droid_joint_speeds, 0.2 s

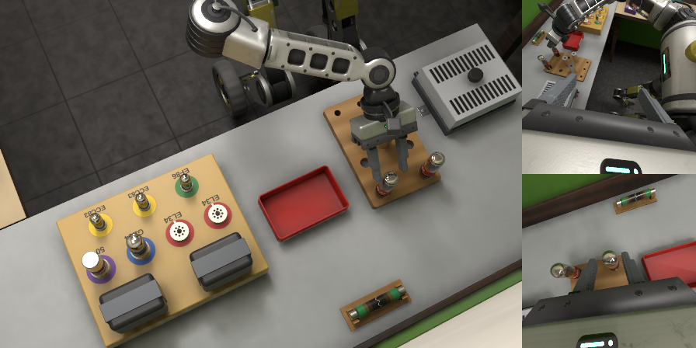R joints 97 30 -102 91 -126 65 75, 616 -123 918, 68 -2 -73, -3 -100 0, 45. L joints 62 61 -3 131 -49 89 -6, 258 157 1147, 13 -80 -59, -99 -10 -8, 110. Torso joints 330. Base. Camera 857 -545 1989, -29 17 -94, 41 91 4

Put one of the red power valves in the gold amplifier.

[-0.14, -0.13, -0.12, -0.30, -0.08, -0.24, -0.01, 0.59, 0.07, -0.01, -0.03, -0.02, 0.01, 0.01, 0.03, 0.00, -0.009, 0.000, 0.000, 0.00]
